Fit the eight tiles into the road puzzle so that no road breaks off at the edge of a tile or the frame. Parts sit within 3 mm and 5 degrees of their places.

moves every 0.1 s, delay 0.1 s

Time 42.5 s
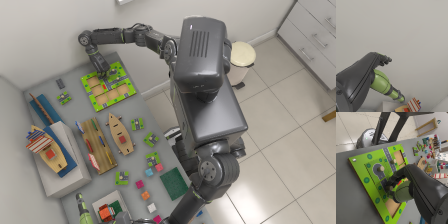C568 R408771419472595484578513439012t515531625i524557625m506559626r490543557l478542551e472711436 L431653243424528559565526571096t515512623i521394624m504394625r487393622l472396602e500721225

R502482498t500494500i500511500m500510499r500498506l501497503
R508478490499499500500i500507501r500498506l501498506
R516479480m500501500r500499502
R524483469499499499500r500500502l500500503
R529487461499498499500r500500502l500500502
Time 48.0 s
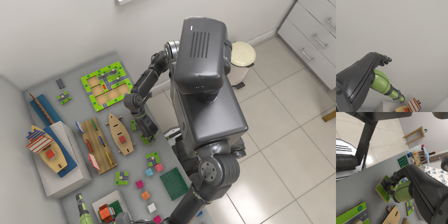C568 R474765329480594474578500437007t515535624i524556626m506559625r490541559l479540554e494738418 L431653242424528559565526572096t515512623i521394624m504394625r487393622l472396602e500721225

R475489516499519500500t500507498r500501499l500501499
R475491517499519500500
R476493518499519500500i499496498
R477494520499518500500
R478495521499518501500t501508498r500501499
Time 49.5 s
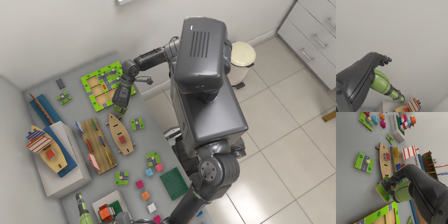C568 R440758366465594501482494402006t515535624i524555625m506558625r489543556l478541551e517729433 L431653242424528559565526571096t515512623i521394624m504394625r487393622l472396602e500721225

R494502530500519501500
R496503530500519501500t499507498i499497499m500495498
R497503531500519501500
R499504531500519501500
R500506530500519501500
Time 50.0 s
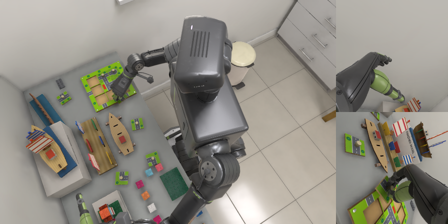C568 R437760383466593512449493414007t515535624i524555625m506558625r489543556l478541551e530729429 L431653242424528559565526571096t515512623i521394624m504394625r487393622l472396602e500721225

R501507529500518501500
R501508524500516501500
R501508518500513501500e513507482
R501508511500509500500e509507484
R501506505500505500500
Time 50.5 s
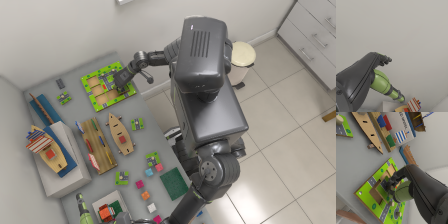C568 R437764398470593521425491434007t514535624i524555625m506558625r489543556l478541551e540731421 L431653243424528559565526571096t515512623i521394624m504394625r487393622l472396602e500721225

R501503502
R501501500501501500500
hold
hold
hold
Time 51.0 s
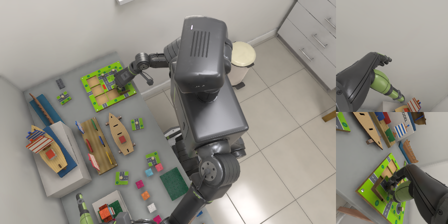C568 R438766399472593523422492438007t514535624i524555625m506558625r489543556l478541551e542733418 L431653242424528559565526571096t515512623i521394624m504394625r487393622l472396602e500721225

hold
R500499500
hold
R500499499
hold
R500499500
hold
R501502500499497502500
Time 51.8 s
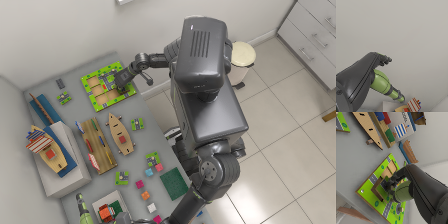C568 R437766399472593523422492438007t514535624i524555625m506558625r489543556l478541551e541733418 L431653242424528559565526571096t515512623i521394624m504394625r487393622l472396602e500721225

R502507499499492505500
R503509500500491505500
R502507500
R503504499500499500500
R505502498500500499500
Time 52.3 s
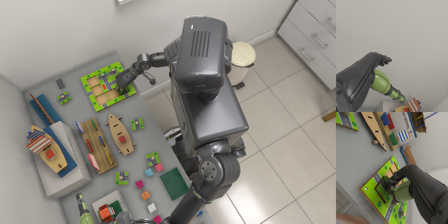C568 R438770398465591520429487431007t514535624i524555625m506558625r489543556l478541551e544729421 L431653243424528559565526571096t515512623i521394624m504394625r487393622l472396602e500721225

R504503499499500495500
R499504501497500489500
R497505502496500488500
R497503501
R498501501t501505499i500499500m500493497
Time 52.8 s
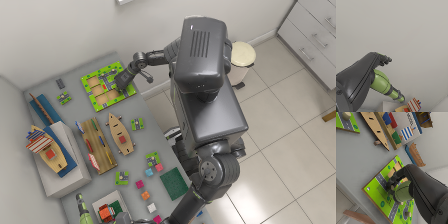C568 R438772398477596516428494431006t514536624i524554625m506559626r489543556l478541551e539729425 L431653242424528559565526572096t515512623i521394624m504394625r487393622l472396602e500721225

hold
Rt500507498
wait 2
Rt500504499m500497499
R500499500t500499500i499500500m500499500
Rt500498500i500502500m500502500
R500497500t500496500i500505500m500504500
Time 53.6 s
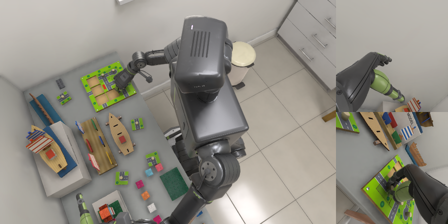C568 R438772398477596516428494431008t514534624i524554625m506559626r489543556l478541551e538729425 L431653242424528559565526571096t515512623i521394624m504394625r487393622l472396602e500721225

R500490500t500490500i501514500m500511499r500499502l500500501
R500483498t501490500i500514500r500499504l501499504
R496482487498499501500t501494500i500509500m500505500l501499503
R491485474496499503500t501499500r500499506l501499505
R489489461494499504500l500500503e488519481
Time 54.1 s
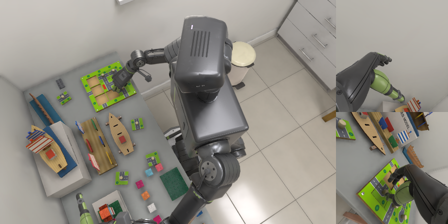C568 R436766395476596514428492431030t515524624i524569625m506570625r490542560l478540554e536729426 L431653243424528559565526571096t515512623i521394624m504394625r487393622l472396602e500721225

R491492451492498504500r500499504l500500503e489521474
R499494448491498503500r500500502e495519472
R507496448490498502500r500500502
R518498452490498501500l501500501
R529499456490498500500
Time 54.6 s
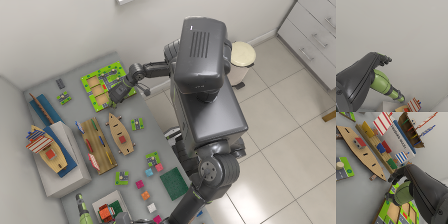C568 R435763368470595498431477431029t515525624i524569625m506569625r490541565l478540558e532739413 L431653242424528559565526572096t515512623i521394624m504394625r487393622l472396602e500721225

R538502463490498498500
R541504470490498497500l500499501e534484499
R539506479491498497500e530480508
R532507487494498497500e525483506
R522507492496499497500e517489503
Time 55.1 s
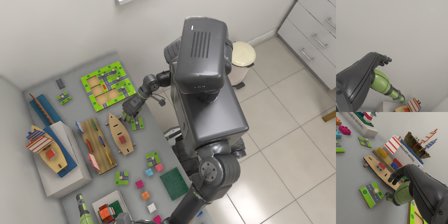C568 R454765350474595481432468433029t515525624i524569625m506569625r490541566l478539559e548734408 L432653242424528559565526572096t515512623i521394624m504394625r487393622l472396602e500721225

R513506496497500498500e509493503
R506505499e503496503
Re500499501
hold
hold
hold
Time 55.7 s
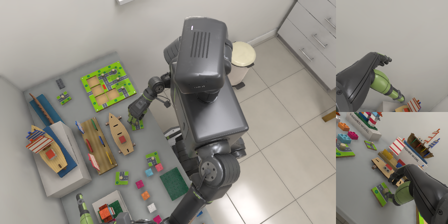C568 R459767348477595478432468434029t515525624i524569625m506569625r490541566l478539560e553731409 L431653242424528559565526571096t515512623i521394624m504394625r487393622l472396602e500721225

R499506500t500505500i500496500m501495500
R499512500
R499511501i500495500m500495500
R499508501t500504500i500495500m500495500
R500505500500499500500i500495500m500495500
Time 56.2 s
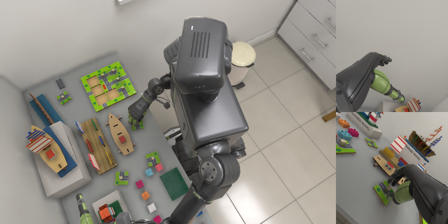C568 R459771348477595478432468434019t515530624i524564625m506564625r490541566l478539560e553731409 L431653242424528559565526572096t515512623i521394624m504394625r487393622l472396602e500721225

R501504500t500504500i500495500m500495500
Rt500504500i500495500m500494500
R500501501t500504500i500495500m500494500
Rt499500500i500498500m500499500
Rt500504498i499498499m500498498r500500499l501500499
